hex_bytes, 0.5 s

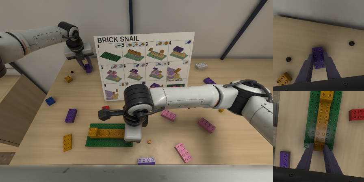R -27 494 143, -12 99 0, 1 1 100, 30. L -298 499 541, -8 97 25, 95 0 31, 30. Base. Head 0 54. Camera 523, 0 81 58, 100 0 0

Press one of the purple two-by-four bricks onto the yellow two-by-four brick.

80380A7ED7FD80A7FEA55800800800800800800FFF800800800800800
